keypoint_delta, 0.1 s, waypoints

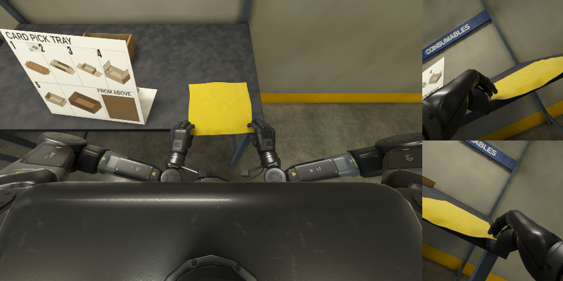R 161 559 288, -21 65 73, 0 -75 67, 10, tips 16 35 124, 21 59 125, 4 62 125, -13 58 122, -28 60 110. L -80 560 284, 21 66 73, 0 74 -67, 13, tips 15 -32 124, 21 -59 126, 4 -60 125, -13 -59 122, -27 -60 109. Base. Head 0 66. Camera 574, 0 92 39, 100 0 0

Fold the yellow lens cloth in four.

R499502498501496503501507494t500503501i500495501m500495501r500494500l500493500 L500502498500491507501510491t500494500i500508500m500507500r500507500l500507500 B500500500 E501498
